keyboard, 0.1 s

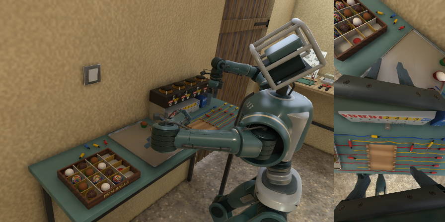R 310 554 1293, 1 100 1, 45 -1 89, 110. L -21 655 960, -66 74 10, 15 -1 99, 43. Base. Camera 731, 4 45 89, 100 -10 0

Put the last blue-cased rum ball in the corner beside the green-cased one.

L> d14 w26 e1
